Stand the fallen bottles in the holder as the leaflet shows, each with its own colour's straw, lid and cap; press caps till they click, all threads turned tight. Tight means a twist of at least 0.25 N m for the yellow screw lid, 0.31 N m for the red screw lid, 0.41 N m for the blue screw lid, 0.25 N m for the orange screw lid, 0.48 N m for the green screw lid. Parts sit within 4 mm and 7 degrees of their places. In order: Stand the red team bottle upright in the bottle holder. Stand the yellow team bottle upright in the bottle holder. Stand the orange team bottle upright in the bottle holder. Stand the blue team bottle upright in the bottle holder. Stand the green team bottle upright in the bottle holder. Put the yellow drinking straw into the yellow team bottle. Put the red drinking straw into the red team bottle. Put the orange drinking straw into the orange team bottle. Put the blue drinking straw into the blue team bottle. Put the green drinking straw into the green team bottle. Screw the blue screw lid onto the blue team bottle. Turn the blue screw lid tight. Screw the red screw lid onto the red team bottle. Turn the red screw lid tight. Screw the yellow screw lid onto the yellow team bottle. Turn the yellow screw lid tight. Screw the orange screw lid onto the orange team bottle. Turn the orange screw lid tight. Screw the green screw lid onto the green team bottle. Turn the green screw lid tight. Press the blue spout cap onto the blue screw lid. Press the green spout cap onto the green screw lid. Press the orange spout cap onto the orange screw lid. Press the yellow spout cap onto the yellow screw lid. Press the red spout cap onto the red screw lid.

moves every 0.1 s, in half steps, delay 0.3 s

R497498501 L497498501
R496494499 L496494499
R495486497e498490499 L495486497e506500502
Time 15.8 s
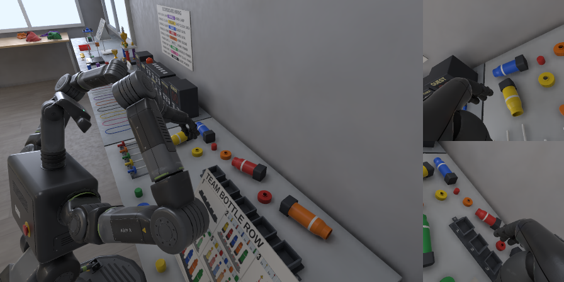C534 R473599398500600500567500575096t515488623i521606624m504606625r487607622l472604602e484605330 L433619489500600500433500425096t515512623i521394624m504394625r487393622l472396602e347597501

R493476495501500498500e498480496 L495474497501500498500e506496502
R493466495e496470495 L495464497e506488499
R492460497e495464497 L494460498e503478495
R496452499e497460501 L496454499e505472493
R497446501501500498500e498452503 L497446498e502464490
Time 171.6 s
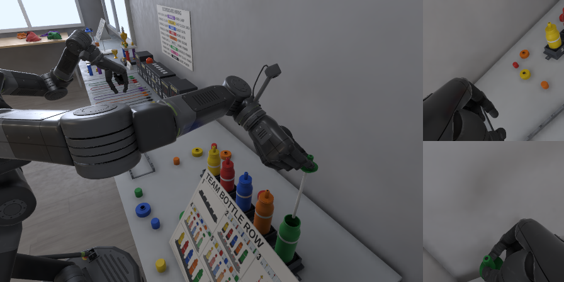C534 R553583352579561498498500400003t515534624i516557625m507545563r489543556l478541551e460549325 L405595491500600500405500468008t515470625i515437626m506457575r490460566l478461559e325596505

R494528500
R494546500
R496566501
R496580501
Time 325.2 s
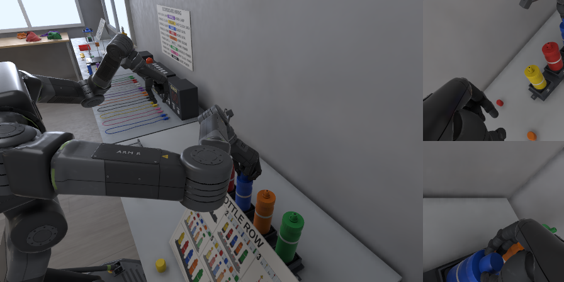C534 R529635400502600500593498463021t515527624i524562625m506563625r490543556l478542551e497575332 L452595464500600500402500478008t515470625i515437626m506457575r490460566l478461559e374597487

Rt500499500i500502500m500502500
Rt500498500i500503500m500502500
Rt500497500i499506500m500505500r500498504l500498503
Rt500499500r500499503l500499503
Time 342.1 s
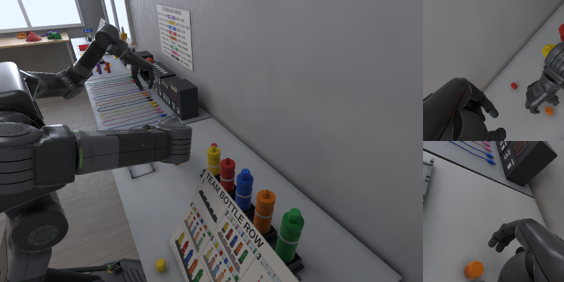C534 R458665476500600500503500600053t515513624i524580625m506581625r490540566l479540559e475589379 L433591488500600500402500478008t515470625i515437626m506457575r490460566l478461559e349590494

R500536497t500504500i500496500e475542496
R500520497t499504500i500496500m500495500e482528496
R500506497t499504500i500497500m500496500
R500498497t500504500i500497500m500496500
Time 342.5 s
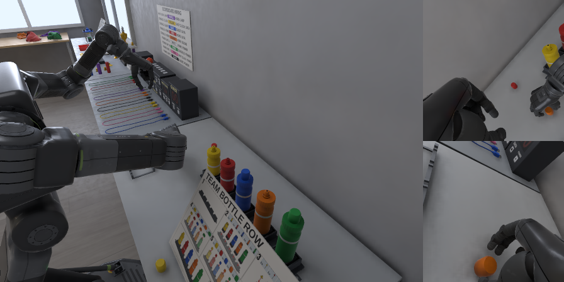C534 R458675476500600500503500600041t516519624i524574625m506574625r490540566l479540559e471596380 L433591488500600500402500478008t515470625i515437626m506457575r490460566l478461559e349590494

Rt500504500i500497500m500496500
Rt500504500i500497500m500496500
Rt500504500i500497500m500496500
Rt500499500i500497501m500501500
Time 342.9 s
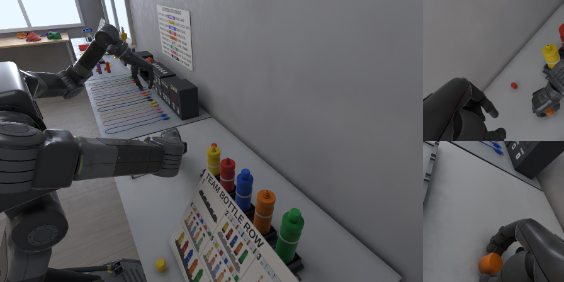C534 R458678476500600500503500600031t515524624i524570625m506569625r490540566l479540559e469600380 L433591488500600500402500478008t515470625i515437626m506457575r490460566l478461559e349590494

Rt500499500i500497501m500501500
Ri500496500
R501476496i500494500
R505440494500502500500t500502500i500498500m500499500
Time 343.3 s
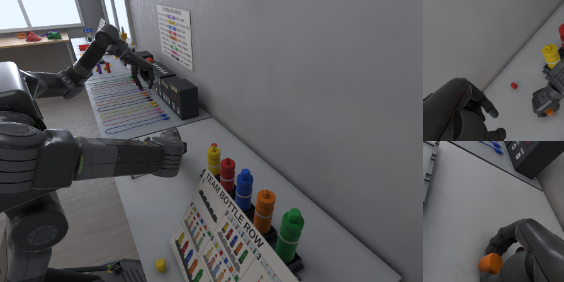C534 R458679476500600500503500600026t515525625i524566625m506567626r490540566l479540559e469600380 L433591488500600500402500478008t515470625i515437626m506457575r490460566l478461559e349590494

R516404482500506500500t501511498i499496499m500495499r500500499l500500499
R533388465500512500500t502518495i499494497m500493497r500500497l500500497
R548382449500518500500t502522493i498490496m500491496e570438446
R558384442500520500500t502523493i498488496m500490496r500500497l501501497e567436441
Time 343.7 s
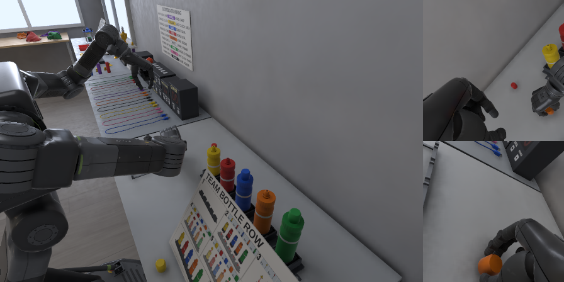C534 R458674475501600500503500600026t515524625i524562626m506567625r490540566l479540559e471598378 L433591488500600500402500478008t515470625i515437626m506457575r490460566l478461559e349590494

R562388437499522502500t502524492i498486495m500489496r500500497e559438437
R566394432499526502500t503526491i498485495m499488495l501501498e553444430
R571402426499530502500r500500497l500500498e546446429
R577410421499532502500l500500498
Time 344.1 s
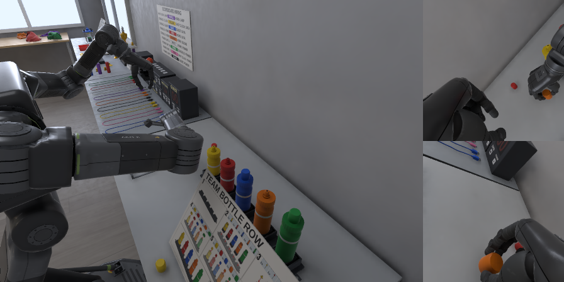C534 R466652467501600501514499599022t515528624i524563625m506566625r490540563l479540556e484587368 L434591488500600500402500478008t515470625i515437626m506457575r490460566l478461559e349590494

R585422414499534502500r500501497l500500498
R588434411499538502500
R592448405497542500500r500501498l500501498e521472415
R594462403497544500500e515474416
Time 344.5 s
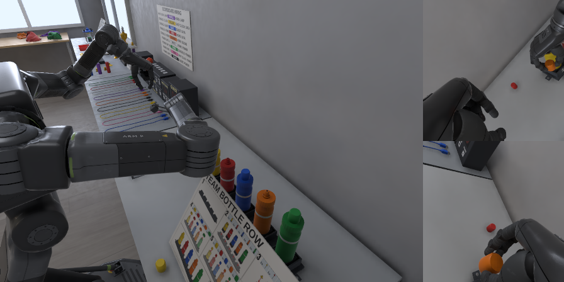C534 R480633454501600501532499595021t515528624i524562625m505565624r490540560l479541553e493577354 L433591488500600500402500478008t515470625i515437626m506457575r490460566l478461559e349590494

R599474400497546500500e510478419
R600484398500550500500r500501499e505486422
R600490398500552500500t502519494i498489496m501492497e501490424
R599494400500552500500t502520494r500502499
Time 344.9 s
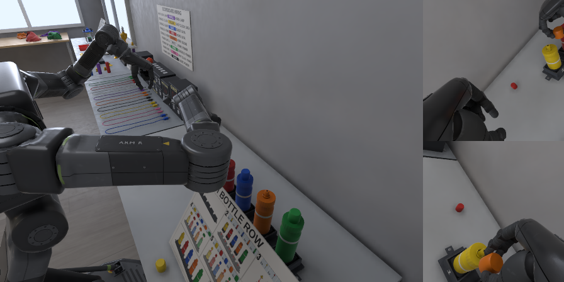C534 R498622436500600500556500583021t515528624i524562625m505565624r490541557l478541551e498571337 L433591488500600500402500478008t515470625i515437626m506457575r490460566l478461559e349590494

R596494400499554502500t502518494
R595494399497554500500
R591492394498554499500t503520494e492490448
R585490391498552499500e491488450
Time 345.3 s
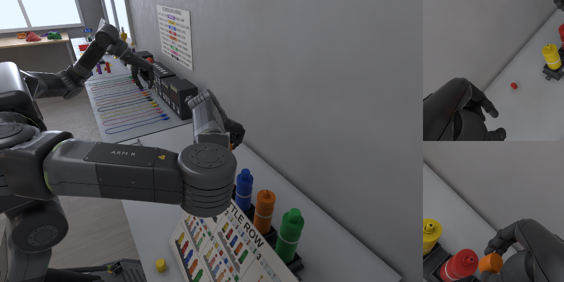C534 R517620416500600501581500559022t515528624i524562625m506565625r490542556l478542551e498569322 L434591488500600500402500478008t515470625i515437626m506457575r490460566l478461559e349590494

R569488389498550499500t503519495i498490497e490486449
R544488392500542500500
R522500408500534500500
R508522435500528500500t502519494
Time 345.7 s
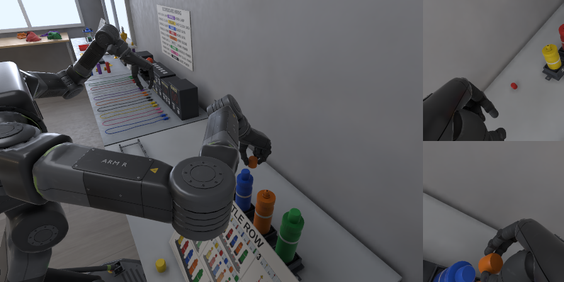C534 R535619396500600500597500525022t515527624i524562625m507565625r490543556l478542551e496567311 L434591488500600500402500478008t515470625i515437626m506457575r490460566l478461559e349590494

R500534464498518499500t502520493i497489496
Rt502519494
hold
hold
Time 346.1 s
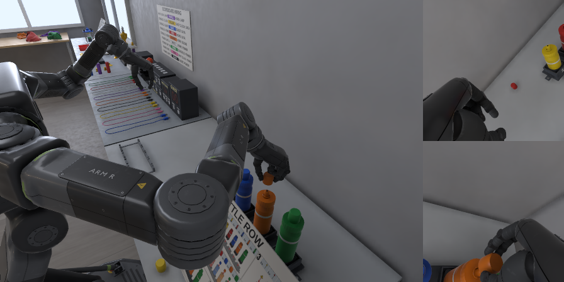C534 R542620378499600500600501500022t515527624i524563625m507565625r490543556l478542551e494567301 L434590488500600500402500478008t515470625i515437626m506457575r490460566l478461559e349590494

hold
hold
hold
R497498500
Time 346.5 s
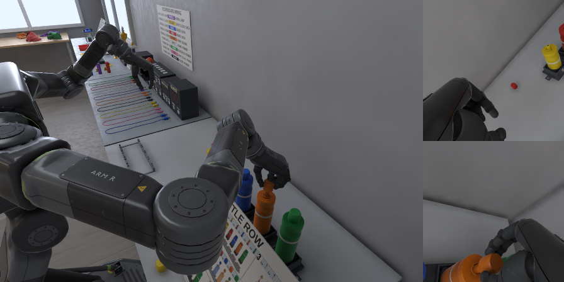C534 R542623376500600500600500497022t515527624i523563625m507565625r490543556l478542551e493568301 L434591488500600500402500478008t515470625i515437626m506457575r490460566l478461559e349590494

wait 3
R496500502497502500500
R496504505496502499500
R496512505497500498500
R497520500
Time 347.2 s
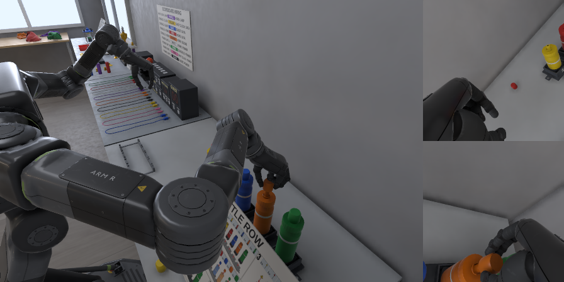C534 R542623376500600500600500497022t515527624i523563625m507565625r490543556l478542551e493568301 L434591488500600500402500478008t515470625i515437626m506457575r490460566l478461559e349590494

R497522498
R498520499
R498516499
R497514500
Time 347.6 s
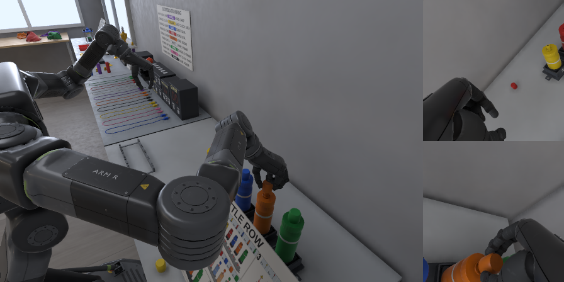C534 R541625377501600498600499497022t515527624i523563625m507565625r490543556l478542551e494569302 L434591488500600500402500478008t515470625i515437626m506457575r490460566l478461559e349590494

R497512500
R497512500
R498510499
R498514499t502522493i499488496
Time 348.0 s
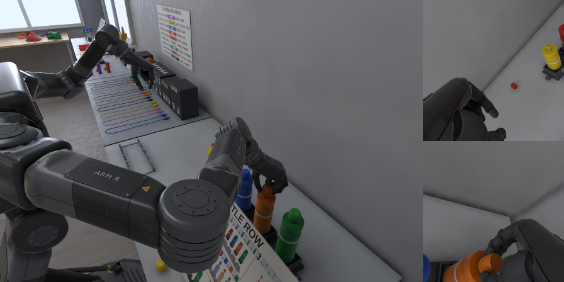C534 R541629377501600498600499497022t515527624i523563625m507565625r490543556l478542551e494570303 L434591488500600500402500478008t515470625i515437626m506457575r490460566l478461559e349590494

R498518499t503525492i499488496m499491497
R497522498t503528490i498487495m499490497
R497526498
R500524497
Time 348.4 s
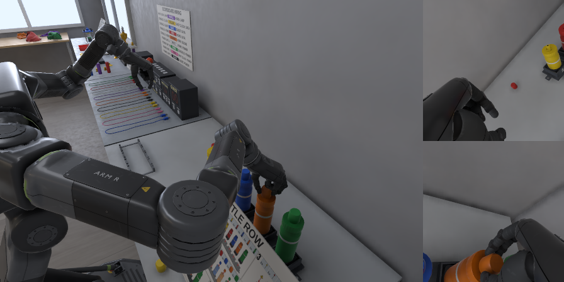C534 R541630377502600498600498497022t515527624i524562625m506565624r490543556l478542551e494571303 L433590488500600500402500478008t515470625i515437626m506457575r490460566l478461559e349590494

Rt504526491i498486495m500489496
hold
hold
hold
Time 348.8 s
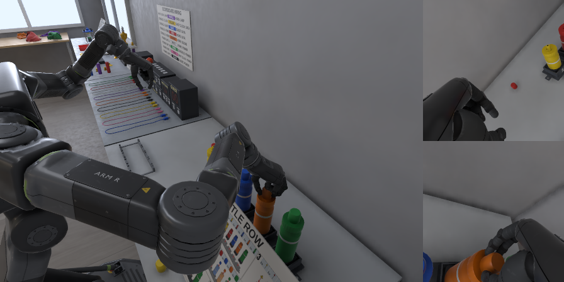C534 R542632377502600498600498496021t514528624i524562625m505565624r490543556l478542551e494572303 L433590488500600500402500478008t515470625i515437626m506457575r490460566l478461559e349590494

R497506498t501514496i498493498m500494498
R497496498498498503500t500501500i499500500m500500501
R497494500t500499500i500501500m500501500
R497494500t500499500i500501500m500501500
Rt500499500i500502500m500502500
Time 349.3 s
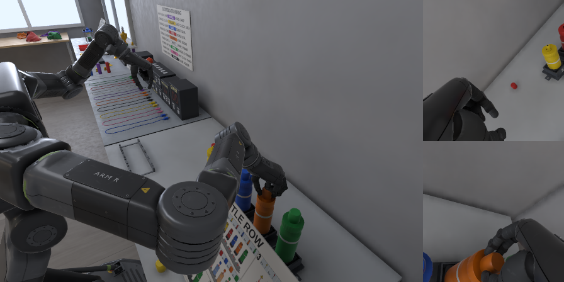C534 R541632377502600498600498496021t515528624i525562625m505565624r490543556l478542551e494572303 L433590488500600500402500478008t515470625i515437626m506457575r490460566l478461559e349590494

Rt500498500i500502500m500502500
Rt500497500i500503500m500503500
hold
R498498499i500501500
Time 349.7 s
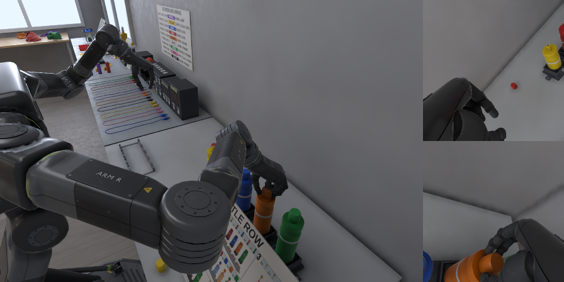C534 R541631377500600497600500497026t514526624i524565625m505568625r490543556l478542551e494572303 L434591488500600500402500478008t515470625i515437626m506457575r490460566l478461559e349590494

Ri500502500m500499500r500499504l500499503
R497480500500496500500t501495500i500507500m501505500
R495448503500492503500t501489500i499513500m501511500r500497504l501498506e501474493
R483428515499482507500r500499505
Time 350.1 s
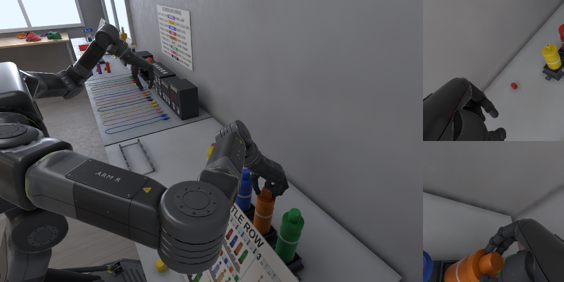C534 R541631377501600497600499497031t514523624i525568625m505570625r490543556l478542551e494571303 L434590488500600500402500478008t515470625i515437626m506457575r490460566l478461559e349590494

R465434528496468515500r500499505l500500503
R444450542496454522500r500500504l500500502
R425460550495442526500l500500502
R414460539496436528500
